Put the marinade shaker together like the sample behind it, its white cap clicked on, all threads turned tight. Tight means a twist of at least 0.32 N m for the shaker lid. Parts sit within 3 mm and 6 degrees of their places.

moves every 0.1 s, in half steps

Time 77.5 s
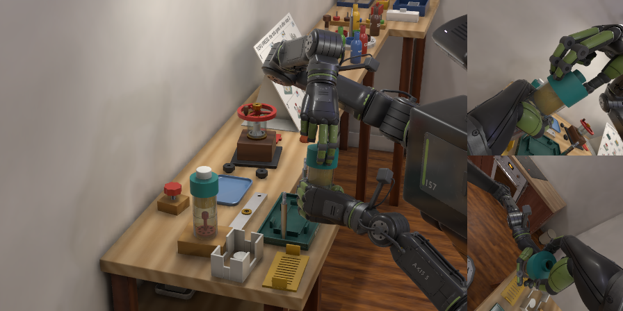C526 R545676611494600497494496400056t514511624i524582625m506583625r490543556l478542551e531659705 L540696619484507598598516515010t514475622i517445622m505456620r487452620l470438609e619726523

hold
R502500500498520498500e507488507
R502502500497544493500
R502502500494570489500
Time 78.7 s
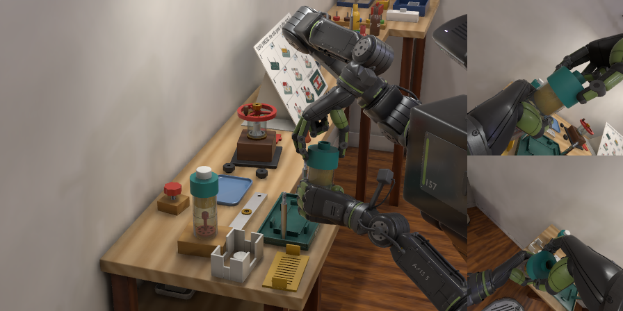C526 R544677612504598482402507516056t515511624i524582625m506583625r490543556l478542551e542634691 L540696619484507598597516515010t513476622i517445622m505456619r487452620l470438609e619726523

R505502505494602485500e558438452
R505502505492602483500t505546486i497475495m500476494
R505502505492602485500e529472452
R506502503492600485500
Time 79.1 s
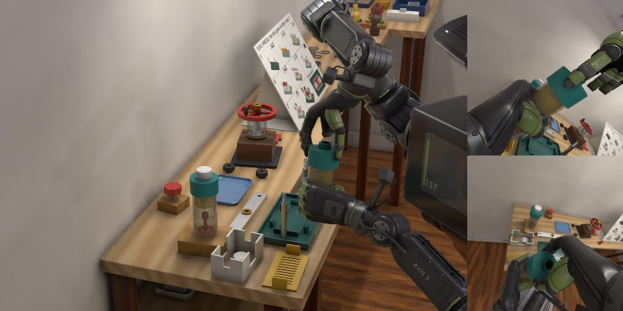C526 R545677612499597474440520577056t516511624i524582625m507582625r490543556l478542551e551624681 L541696619483507598597517515010t513476622i517445622m505456619r487452620l470438609e619727523

R506502503492600483500e516486462
R508502503492600483500
R508502501492598483500
R508502501494580485500
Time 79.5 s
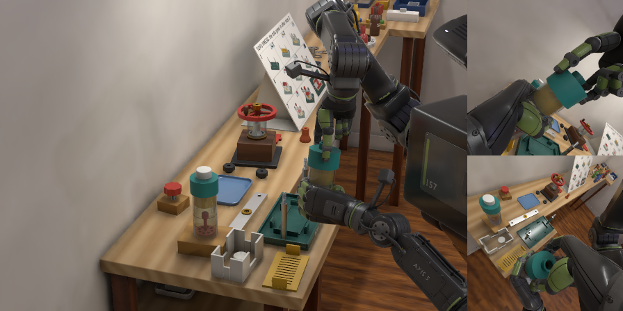C526 R545677612491596472507528596056t516511624i524582625m507582625r490543556l478542551e553622675 L541696619483507598597517515010t513476622i517446622m505456619r487452620l470438609e619727524

R506500501496558489500e503498492
R504500501499532494500
hold
hold
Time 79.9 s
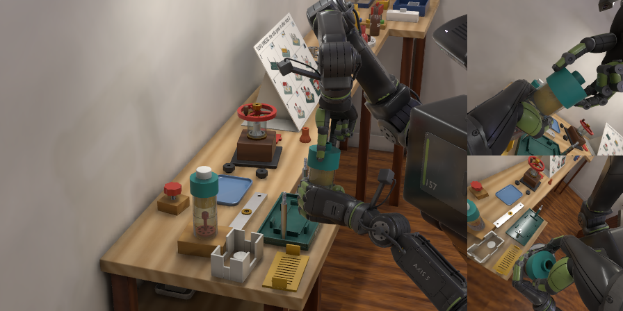C526 R545677612488596473527529592056t516511624i524582625m507582625r490543556l478542551e554622674 L541696619483507598597517515010t513476622i517446622m505456619r487452620l470438609e619727524

Rt502536492i497481497m500482496
R500502502500498500500t500513499i499494500m500494499
Rt500499500i500501500m500501500
R502500500500494500500t500497500i500503500m500503500
R502500500504476503500t500496500i500505500m500505500
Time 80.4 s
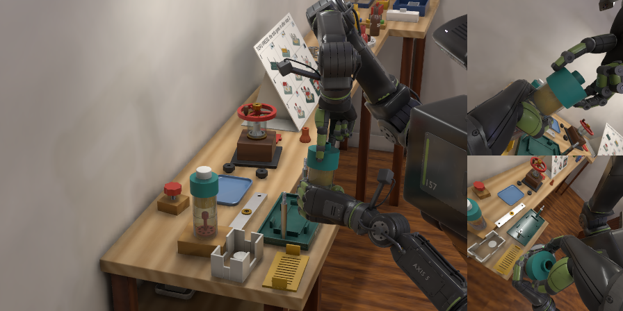C526 R544677612489596473523529593062t517507624i524584625m506585625r490543556l478542551e554622674 L540696619483507598597516515010t513476622i517446622m505456619r487452620l470438609e619727523

R502500502505456507500t499489499i500512500m500512500r500498504l501498502 L504496503498500500500
R502498502504432511500t499492500i500508500m500508500l501498506e499502506
R502498502506412513500t499497500i500502500m500502500r500498507l500499504
R502498502508404515500t499502500l500499503e493506521
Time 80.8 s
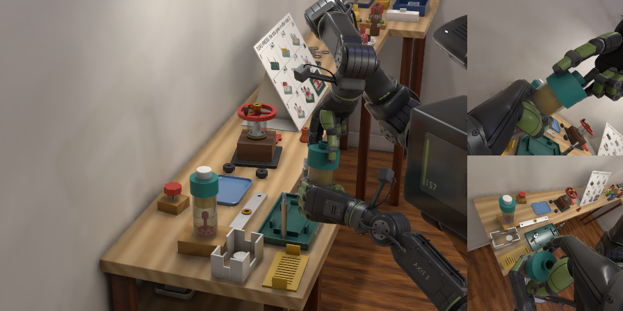C526 R545677612496596473469524592077t515500624i524592626m506592626r490541562l478540556e553623676 L541696619483508598597516515010t513476622i517446622m505456619r487452620l470438609e619726523

R500498502508404515500t500503500r500500504l500500502
R498496500508402515500t500502500r500500502e484512538
R498498500508402515500r500500502l500500502
R500498500508402517500r500500502
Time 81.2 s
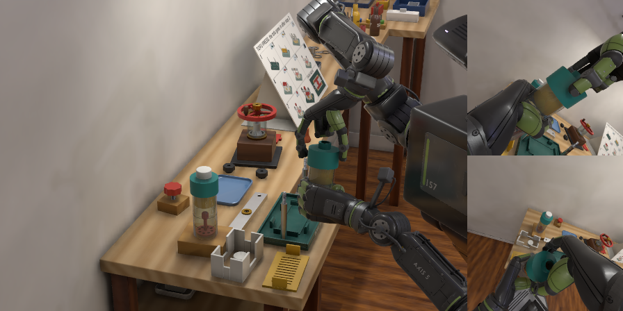C526 R544677612503598478413513547074t515502624i524591626m506591626r490540565l478539558e549626684 L541696619483508598597516515010t513476622i517446622m505456619r487452620l470438609e619726523

R502498498508402515500l500500502e476530553 L502500500t502465489r500501500l503504499
R502498498510402516500l501500501
R504498499508402515500
R504498499508400515500e469554560 Lt501465488r501500500l502503499
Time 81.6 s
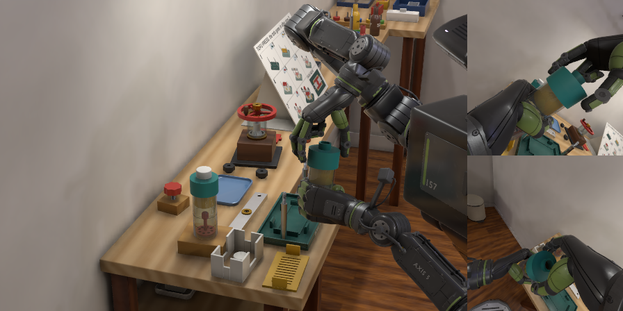C526 R545677612505599487403502476074t515502624i524591626m506591626r490541566l479539559e543634695 L541696619483508598597516515010t513476622i517446622m505456619r487451620l471439608e619726523

R502498498508402515500
R504498499508402515500
R504498499508402515500 Lr500503499l501502500
R506498499508402517500e480554529
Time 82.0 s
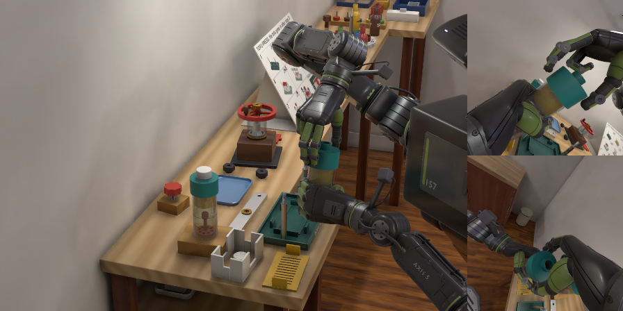C526 R544677611500600495444496417074t515502624i524591626m506591626r490541566l479539559e537647705 L540696619483508598597516515010t513476622i517446622m505456619r488451620l471438608e619726523

R506498499508404517500
R506498499506420513500
R504498499505444509500 Lr500501500
R502498498503470505500
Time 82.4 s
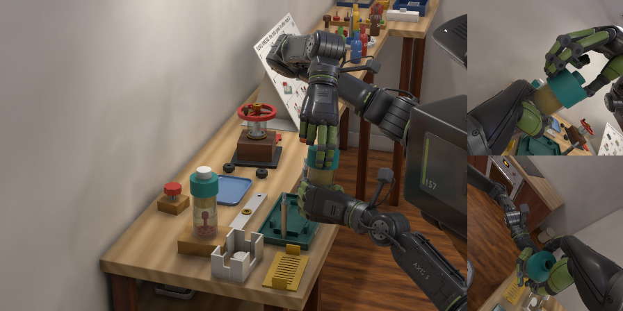C526 R545677611494600497493496400074t515502624i524591626m506591626r490541566l479539559e533655707 L540696619483508598597516515010t513476622i517446622m505456619r487451620l471438608e619726523

hold
R504498501500498500500
hold
hold
